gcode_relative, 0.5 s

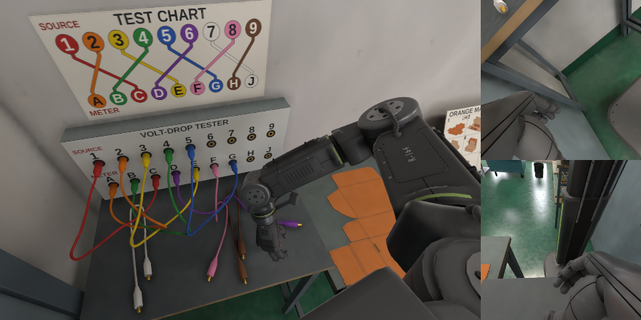R 304 -254 960, -4 -54 -84, -75 57 -33, 29, tips 12 19 104, 20 60 105, 5 60 105, -9 33 55, -18 33 50. L 123 222 793, -34 7 -94, -94 4 34, 81, tips 13 10 103, 18 -89 104, 3 -90 105, -11 -90 102, -24 -88 86. Base. Head -26 47. Camera 123 -35 1574, 61 -30 -73, -43 -90 0

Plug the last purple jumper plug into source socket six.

T1 G91 G1 X60.7 Y-33.8 Z-17.9 A0.0 B0.6 C0.8 S29.0
